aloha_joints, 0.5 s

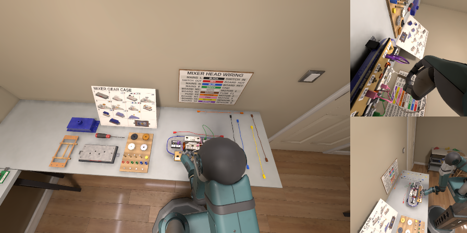R joints -91 57 137 -86 -67, 79 468 174, 54 69 -48, -74 66 11, 0, tips 17 43 107, 19 55 108, 6 45 62. Torso joints 813. Base. Head 82 58. Camera -50 241 930, 7 52 -85, 99 -14 0
[-1.583, 1.000, 2.389, -1.493, -1.161, 0.00, 0.017, 0.043, 0.107, 0.019, 0.055, 0.108, 0.006, 0.045, 0.062, 0.813, 0.000, 0.000, 0.000, 1.432, 1.014]

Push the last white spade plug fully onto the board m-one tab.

[-1.582, 1.000, 2.389, -1.492, -1.161, 0.00, 0.020, 0.056, 0.098, 0.021, 0.043, 0.100, 0.006, 0.045, 0.062, 0.813, 0.000, 0.000, 0.000, 1.431, 1.014]
